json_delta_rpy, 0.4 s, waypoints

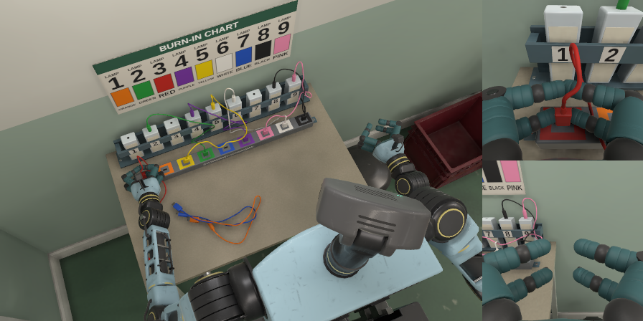R 419 -363 978, 100 0 -8, 0 -100 0, 21, tips 19 -19 109, 19 19 109, -19 19 109, -19 -19 109. L 596 329 860, 95 -1 -32, -1 -100 1, 0, tips 19 5 106, 19 -4 105, -19 -12 107, -19 14 107. Base. Camera -37 220 2125, 39 -14 -91, -37 -93 -1

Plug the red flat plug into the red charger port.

{"right": {"position": {"x": 0.5, "y": 0.1, "z": -0.1}, "index": {"index_x": 0.0, "index_y": 0.0, "index_z": -0.1}, "middle": {"middle_x": 0.0, "middle_y": 0.0, "middle_z": -0.1}, "ring": {"ring_x": 0.0, "ring_y": 0.3, "ring_z": 0.1}}, "left": {"position": {"x": 0.3, "y": -0.2, "z": -0.5}, "rotation": {"roll": 0.0, "pitch": -0.2, "yaw": 0.0}, "grip": 0.18, "thumb": {"thumb_x": 0.0, "thumb_y": 16.3, "thumb_z": 4.2}, "index": {"index_x": 0.0, "index_y": -18.1, "index_z": 5.6}, "middle": {"middle_x": 0.0, "middle_y": -9.6, "middle_z": 2.5}, "ring": {"ring_x": 0.0, "ring_y": 9.1, "ring_z": 2.6}}, "base": {"forward": 0.1, "left": 0.0, "turn_left": 0.0}}
